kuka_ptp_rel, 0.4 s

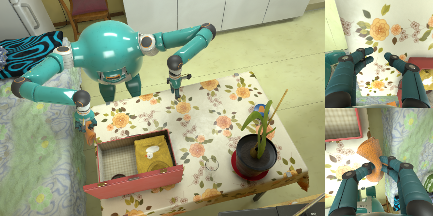R joints 137 61 -84 102 -76 101 -21, 507 -152 162, 4 -21 -98, -1 -98 21, 5, tips 0 -14 145, 12 9 146, -12 8 146. L joints 98 108 -45 129 113 -95 -128, 384 324 145, 2 0 -100, 100 0 2, 24, tips 0 21 146, 12 -20 147, -12 -20 147. Torso joints 316. Base. Camera 1206 162 1290, -55 6 -84, 18 98 -5

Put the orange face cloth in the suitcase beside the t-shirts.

R: PTP_REL {A1 -1.05, A2 -2.48, A3 -1.18, A4 -13.77, A5 -4.05, A6 0.12, A7 -11.62}
R: GRIP(0.4)
L: PTP_REL {A1 0.12, A2 -0.04, A3 0.08, A4 -0.05, A5 0.07, A6 -0.15, A7 0.04}
